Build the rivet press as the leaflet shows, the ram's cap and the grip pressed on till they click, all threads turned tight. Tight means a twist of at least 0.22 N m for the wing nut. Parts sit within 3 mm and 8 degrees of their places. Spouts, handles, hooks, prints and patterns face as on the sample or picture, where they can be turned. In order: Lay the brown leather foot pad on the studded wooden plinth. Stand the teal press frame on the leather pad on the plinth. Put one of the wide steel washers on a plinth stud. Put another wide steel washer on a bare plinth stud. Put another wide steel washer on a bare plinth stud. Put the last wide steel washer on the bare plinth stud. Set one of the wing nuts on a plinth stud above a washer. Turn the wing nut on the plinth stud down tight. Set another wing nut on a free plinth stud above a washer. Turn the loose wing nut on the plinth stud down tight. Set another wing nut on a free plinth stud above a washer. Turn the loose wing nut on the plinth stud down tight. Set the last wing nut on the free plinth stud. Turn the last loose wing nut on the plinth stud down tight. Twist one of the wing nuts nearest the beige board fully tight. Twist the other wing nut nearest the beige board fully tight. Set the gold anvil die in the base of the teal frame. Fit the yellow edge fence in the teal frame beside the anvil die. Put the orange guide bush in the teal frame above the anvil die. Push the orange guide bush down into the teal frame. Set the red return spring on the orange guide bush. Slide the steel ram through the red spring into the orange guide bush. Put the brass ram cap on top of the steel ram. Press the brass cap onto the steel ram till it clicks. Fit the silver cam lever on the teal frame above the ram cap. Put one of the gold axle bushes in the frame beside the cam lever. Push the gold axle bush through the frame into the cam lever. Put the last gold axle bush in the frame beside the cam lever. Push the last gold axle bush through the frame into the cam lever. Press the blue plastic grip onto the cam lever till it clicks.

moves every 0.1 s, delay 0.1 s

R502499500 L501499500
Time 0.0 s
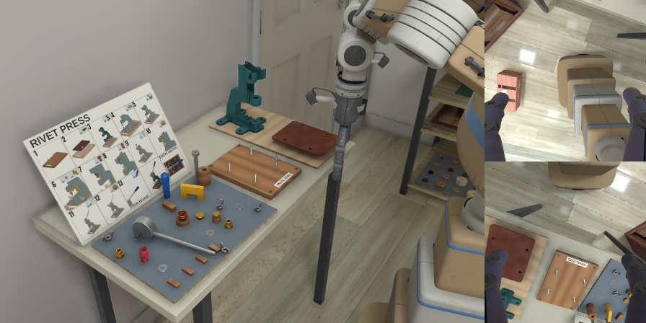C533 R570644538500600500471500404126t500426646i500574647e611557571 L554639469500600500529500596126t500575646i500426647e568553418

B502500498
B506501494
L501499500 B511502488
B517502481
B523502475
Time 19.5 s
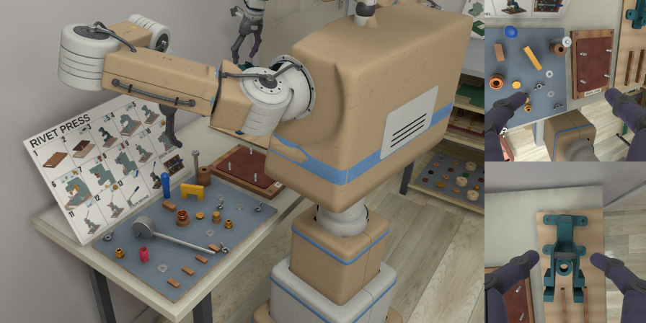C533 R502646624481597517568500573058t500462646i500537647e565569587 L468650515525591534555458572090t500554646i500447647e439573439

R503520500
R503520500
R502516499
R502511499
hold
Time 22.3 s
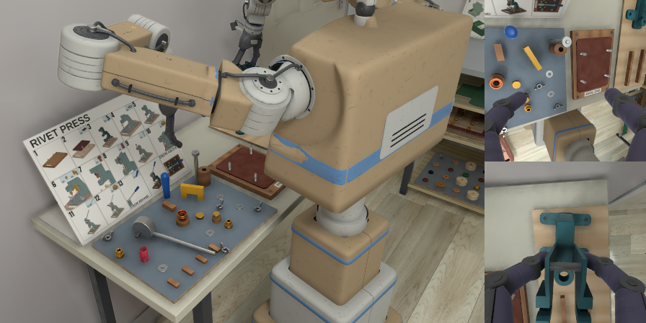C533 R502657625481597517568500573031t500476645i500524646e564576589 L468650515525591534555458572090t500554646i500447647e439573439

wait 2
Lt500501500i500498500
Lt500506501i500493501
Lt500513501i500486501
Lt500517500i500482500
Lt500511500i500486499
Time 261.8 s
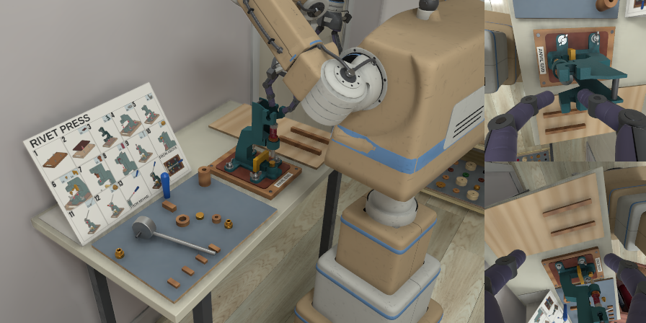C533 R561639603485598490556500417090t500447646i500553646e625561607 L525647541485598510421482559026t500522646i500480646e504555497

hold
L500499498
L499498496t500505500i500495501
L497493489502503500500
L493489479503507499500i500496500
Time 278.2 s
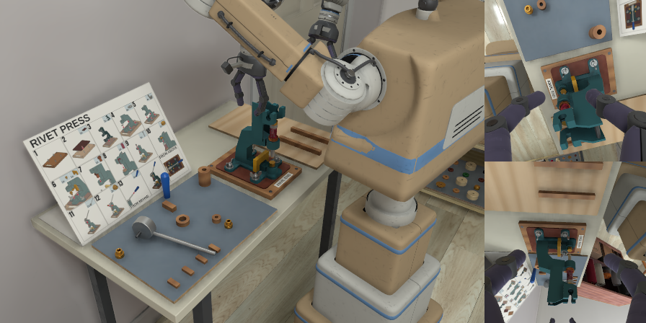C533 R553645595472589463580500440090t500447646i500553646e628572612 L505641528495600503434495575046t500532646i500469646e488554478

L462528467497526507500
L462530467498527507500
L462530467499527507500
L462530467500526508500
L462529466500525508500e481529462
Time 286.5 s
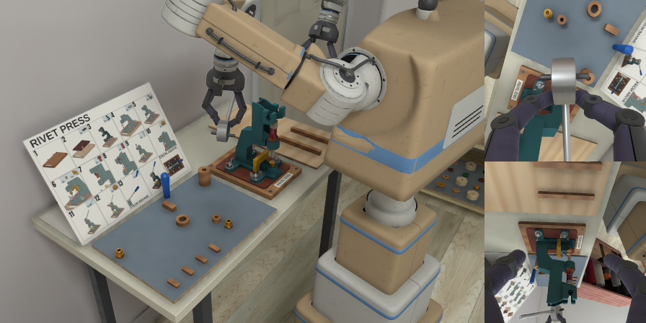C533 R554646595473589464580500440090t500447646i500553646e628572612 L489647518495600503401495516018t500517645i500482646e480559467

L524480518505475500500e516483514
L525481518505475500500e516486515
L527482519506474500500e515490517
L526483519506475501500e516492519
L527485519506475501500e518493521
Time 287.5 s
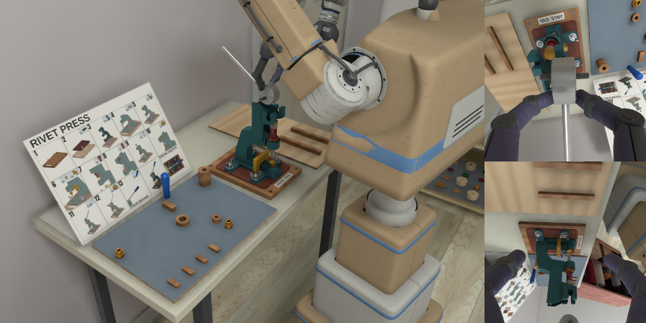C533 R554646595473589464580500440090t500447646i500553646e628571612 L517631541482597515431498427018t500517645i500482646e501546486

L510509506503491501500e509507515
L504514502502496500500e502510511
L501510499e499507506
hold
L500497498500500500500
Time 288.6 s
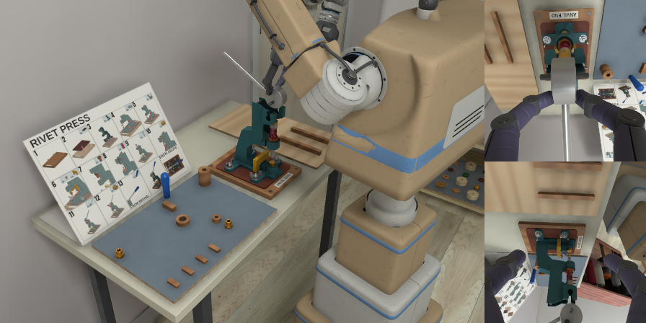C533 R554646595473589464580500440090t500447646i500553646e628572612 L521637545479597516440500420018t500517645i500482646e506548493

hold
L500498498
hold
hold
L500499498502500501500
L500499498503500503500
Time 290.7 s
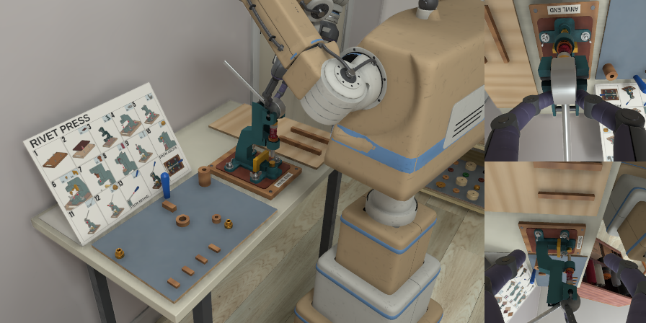C533 R554646595473589464580500440090t500447646i500553646e628572612 L521646544475595520440501420018t500517645i500482646e506553497

hold
hold
hold
hold
L500499498t500484493i500525489
Lt500499500i500501500
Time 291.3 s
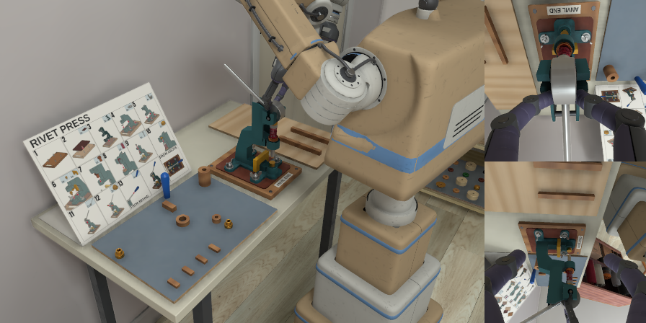C533 R554646595473589464580500440090t500447646i500553646e628572612 L521647544475595520440501420018t500517645i500482646e506554498

Lt500502500i500498500
Lt500504500i500496500
Lt500504500i500497500
Lt500503500
Li500498500
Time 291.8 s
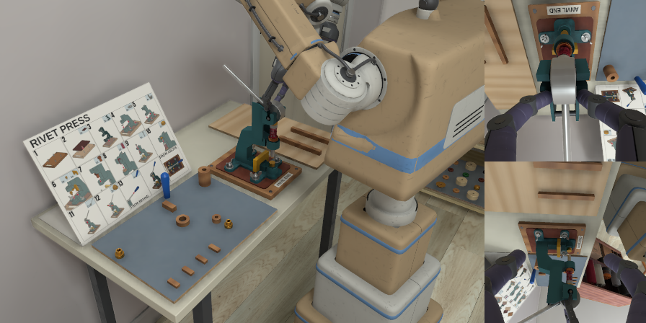C533 R554646595473589464580500440090t500447646i500553646e628572612 L521647544475595520440501420027t500522645i500478646e505554498

hold
Lt500501500
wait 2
L500489499t500498500i500505499
L499479498t500491497i500516495
L495479495501502500500t500484494i500525490
L488487490501504500500t500503501i500496501
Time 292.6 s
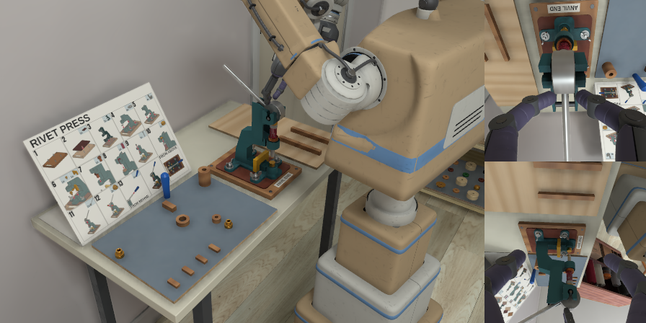C533 R554646595473589463580500440090t500447646i500553646e628572612 L520642544475594521440502420015t500517644i500486644e506552496

L474500482502508499500e472500474
L462512474503511499500i500484506e458508463
L467513476503510499500
L485506487
hold
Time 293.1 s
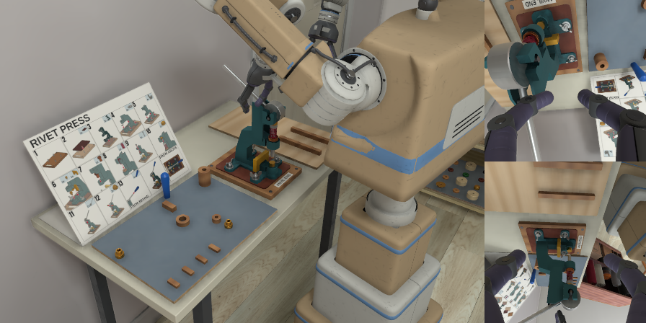C533 R553646594473589464580500440090t500447646i500553646e628572612 L506645535480594528429506430027t500523646i500479646e491553481

hold
hold
hold
hold
L476511481504510500500e474512467
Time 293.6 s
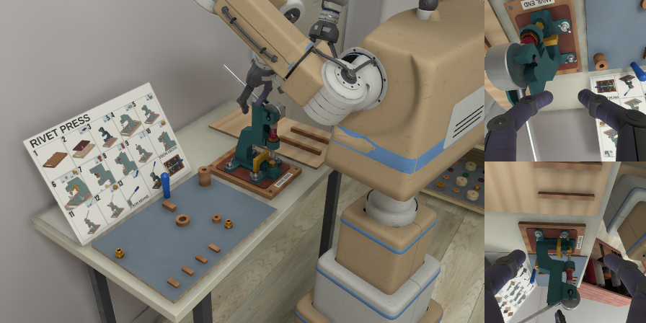C533 R554646595473589464580500440090t500447646i500553646e628572612 L507645535479594528429505430028t500523646i500478646e490553480

L452524463508519500500e449532427
L443530453510522500500e447550400
L446530453511522500500
L453528458512522500500
L456526462512522500500e508562408
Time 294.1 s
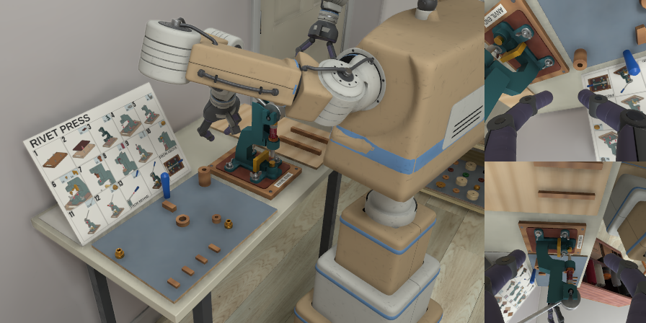C533 R553645594473589464580500440090t500447646i500553646e628572612 L483658517493588547410515459028t500523646i500478647e472571442

L456526463512521500500
L454527460512518501500
L455526461511514501500
L457526459510508503500
L459526459508502504500
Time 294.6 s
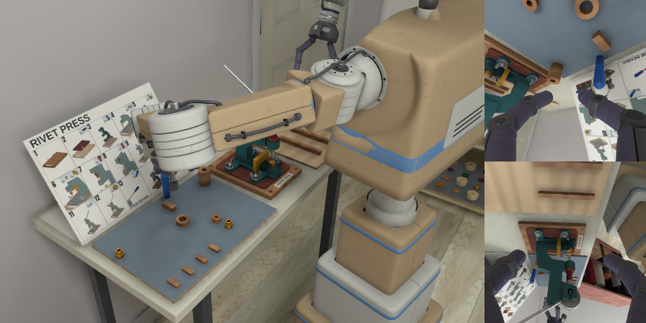C533 R553646594473589464580500440090t500447646i500553646e628571612 L460672497511577563402520492028t500523646i500478647e479593410

L461525458507495506500
L463524458506489508500
L463525457505485509500
L464524458504483509500e506511496
L466523460503482509500e501514500
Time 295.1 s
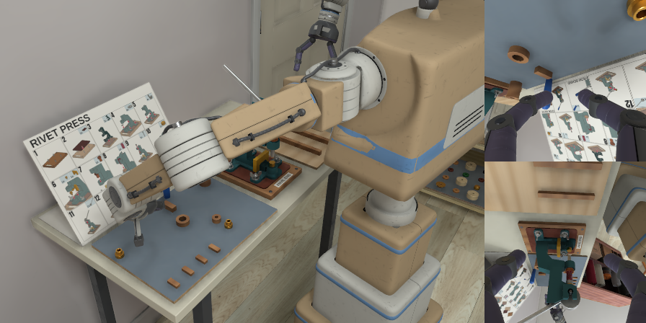C533 R554645594473589464580500440090t500447646i500553646e628571612 L439686474492569572403510480028t500523646i500478647e483597404

L470521464503484509500e498516506
L479518477502489507500
L490517488502493504500
L497510497
hold
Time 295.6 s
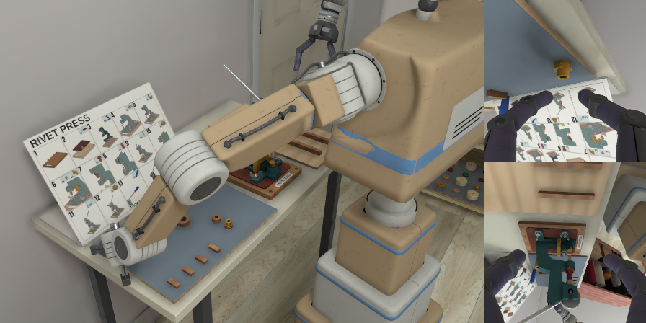C533 R553646594473589464580500440090t500447646i500553646e628572612 L426697460470564571408500461028t500523646i500478647e482605407

hold
hold
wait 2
L502498501
L503497502
hold
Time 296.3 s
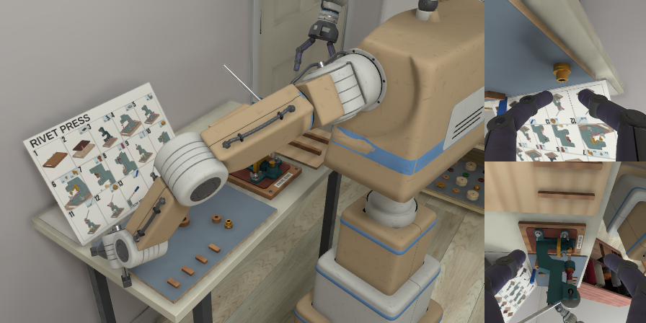C533 R553646594473589464580500440090t500447646i500553646e628572612 L426698461470564571408500460028t500523646i500478647e482606407

L502498501
hold
hold
L502505499
L502512499
L502513500
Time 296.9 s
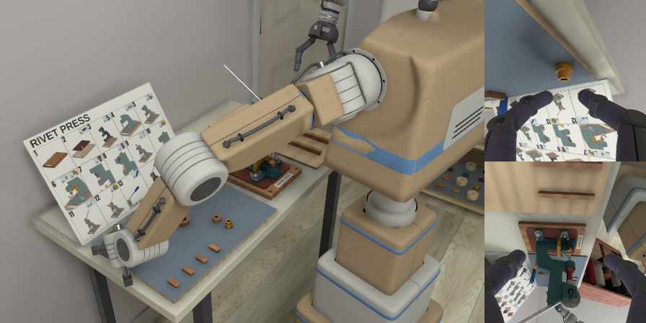C533 R553645594473589464580500440090t500447646i500553646e628572612 L427698461470564570408500460028t500523646i500478647e482606408

L501509501
L501504501
L501500500
hold
hold
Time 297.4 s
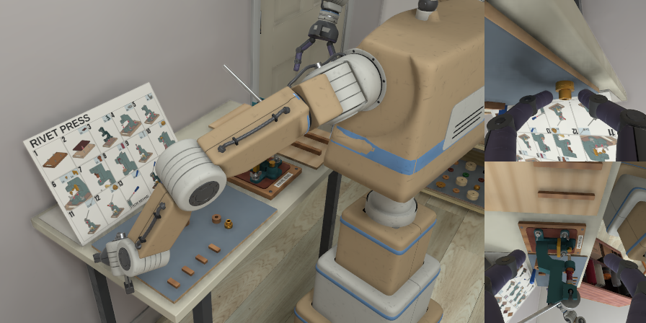C533 R553646594473589464580500440090t500447646i500553646e628572612 L427703461470564571408500460028t500523646i500478647e481611411

Lt500496500i500505500
hold
Lt500496500i500505500
L502498500t500496500i500505500
Lt500496500i500505500
Lt500496500i500505500
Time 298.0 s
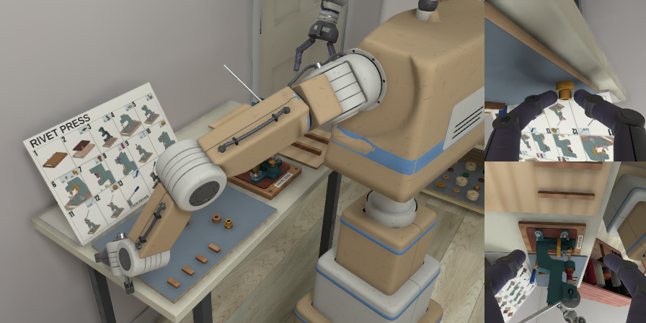C533 R553646594473589464580500440090t500447646i500553646e628572612 L427703461470564571408500460018t500518646i500484647e481611411

Lt500496500i500505500
Lt500501500i500501499
Lt500496499i500507497
Lt500492496i500513494
Lt500489495i500515493
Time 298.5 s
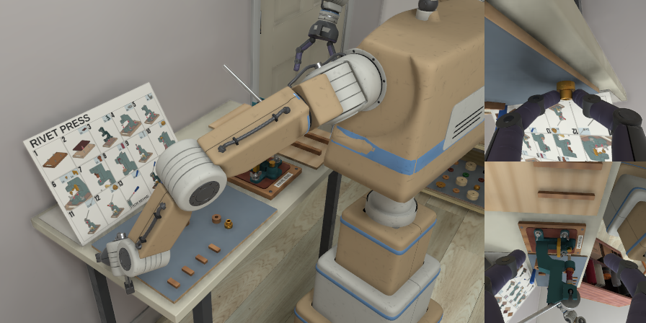C533 R553646594473589464580500440090t500447646i500553646e628572612 L427703461470564571408500460011t500515646i500488646e481611411

Li500514494
Lt500492497i500512496
Lt500495499i500507498
Lt500496499i500505498
L501497500499500500500
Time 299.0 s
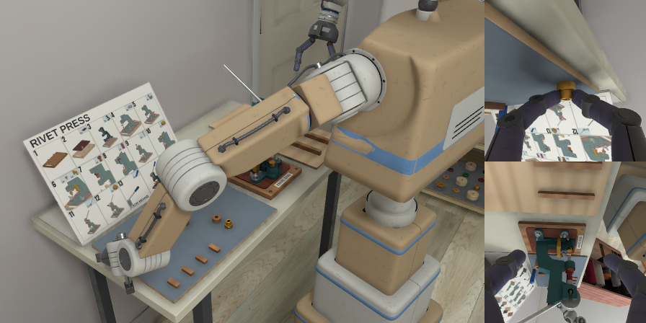C533 R553646594473589464580500440090t500447646i500553646e628572612 L427703461470564571408500460009t500515646i500488646e481611411

L501490500498501499500
L501484500496504499500i500506498
L500485501489510497500
L500489502482517495500
L500491504476521495500e488488517
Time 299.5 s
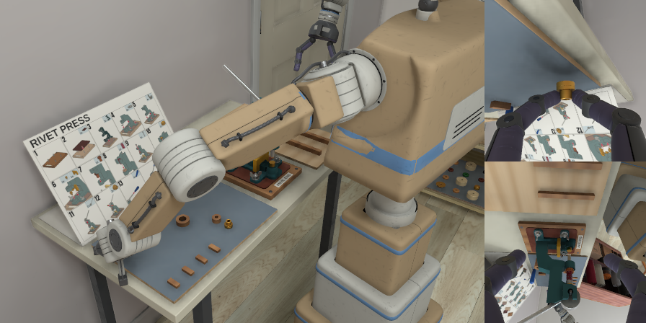C533 R554645594473589464580500440090t500447646i500553646e628572612 L427699461478572565405499470010t500515646i500488646e481605409

L501492504473523496500t500494497i500508497e483490531
L502493506472523498500t500493497i500510496e479491543
L500493507471522500500t500492497i500512496e479492553
L501495507470523502500t500491497i500513495e482496558
L501496507470523505500t500490496i500514494e487497557
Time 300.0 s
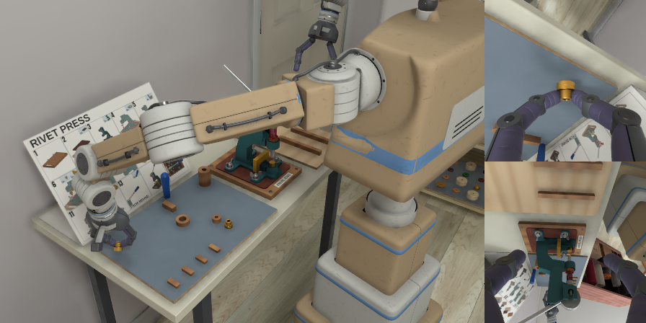C533 R553646594473589464580500440090t500447646i500553646e628572612 L427697463501596528401498510009t500514645i500488646e473599423

L502497506472522507500e492497551
L502497506472522510500i500515494e495500546
L503497507473523512500e499502540
L504498507474522514500e501506536
L504500507475523516500
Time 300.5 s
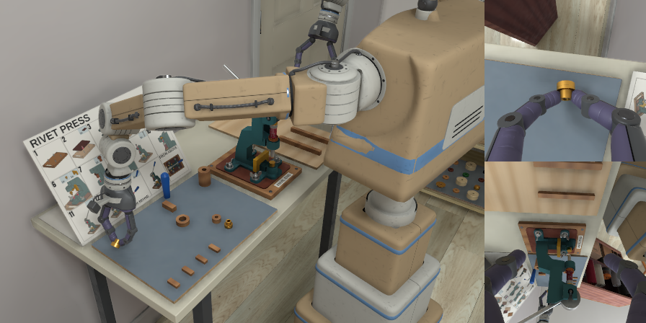C533 R553645594473589464580500440090t500447646i500553646e628572612 L427697465487597481413498550008t500514645i500489646e469598446

L505503506477523517500
L505503505480522518500
L506505505483521518500t500491496i500512495
L505509504488516514500t500492497i500510496
L504513503493510509500t500493498i500509497
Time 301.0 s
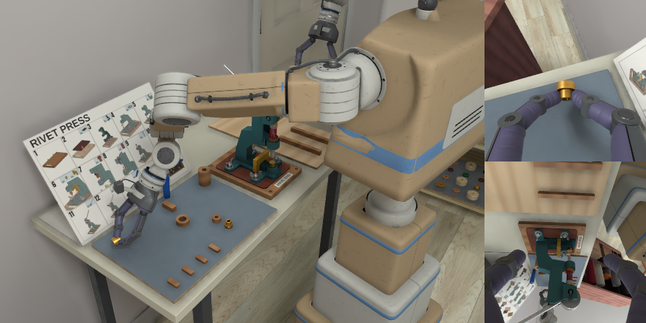C533 R554646594473589464580500440090t500447646i500553646e628572612 L427699467448576461440499580009t500514645i500489646e471603460

L502514500496504504500t500496498i500506498e506519508
L501512499e505518504
L501507499500500501500
hold
hold
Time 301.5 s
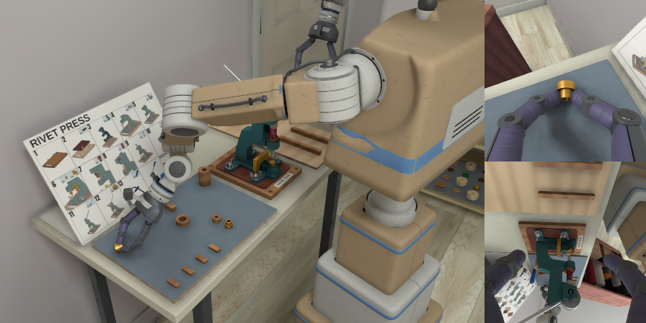C533 R553646594473589464580500440090t500447646i500553646e628572612 L427705467441570461445500583010t500515645i500488647e473611465

hold
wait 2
L501498499
L501498498
hold
hold
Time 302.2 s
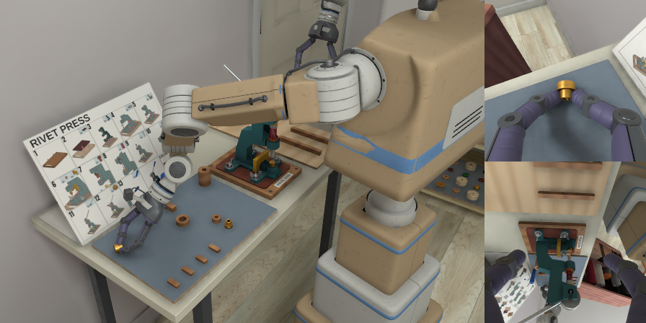C533 R554646594473589464580500440090t500447646i500553646e628572612 L427705467441571461445500583010t500515645i500488647e473611464

hold
Lt500497499i500503499
Lt500499500i500501500
Lt500502500i500498500
Lt500504500i500496500
Lt500509500i500489500
Lt500508500i500490500
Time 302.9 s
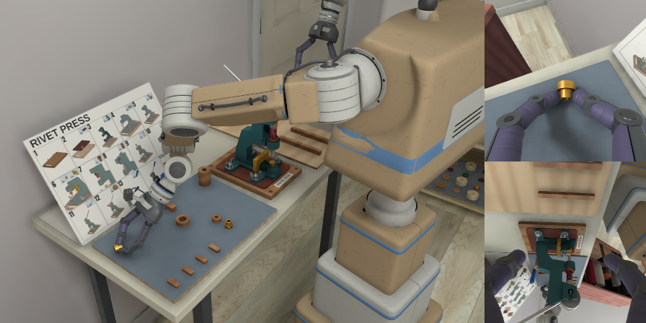C533 R554646594473589464580500440090t500447646i500553646e628572612 L427705467441571461445500583014t500517646i500486647e473611464

Lt500504500i500493500
hold
hold
hold
L499497498504500494500t500503501i500498500
L498495497508500487500e491487471
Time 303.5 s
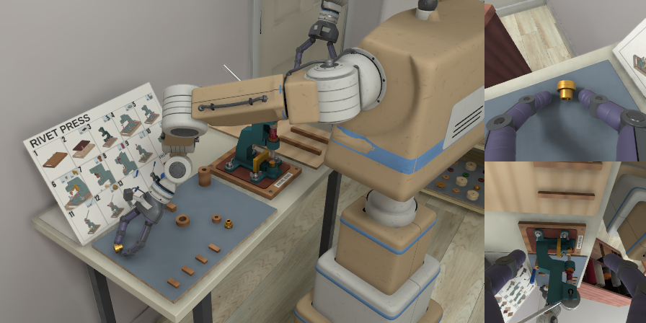C533 R554646594473589464580500440090t500447646i500553646e628572612 L427705467441571461445500583030t500523646i500477647e473611464

L496493496512500481500t500502500i500498500
L494492495516500476500
L493491495517500474500
L494491496517500475500
L496493497514500481500
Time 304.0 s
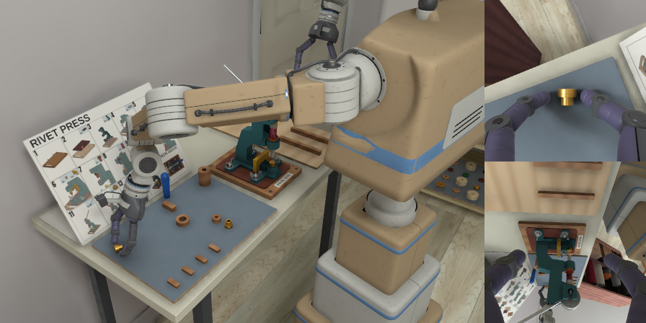C533 R554645594473589464580500440090t500447646i500553646e628572612 L425703466471593479444501583034t500526646i500475647e469602446

L497494498510500487500
L500496499505500493500
L502497500502500497500
hold
L502498499
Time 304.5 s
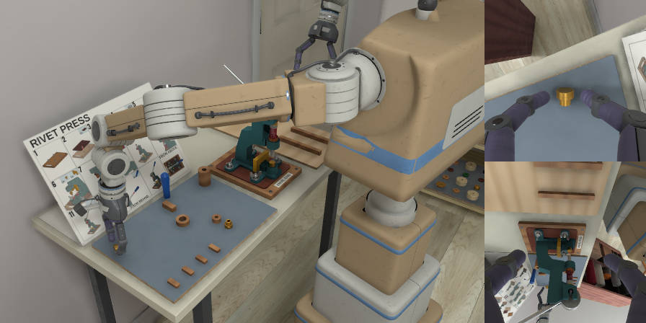C533 R553646594473589464580500440090t500447646i500553646e628572612 L424701465492599494445500583034t500526646i500475647e469602444

L501498499500500500500
L501499498503501495500
L500501498506502489500
L499502498508502487500
L498501499509502488500e511534539
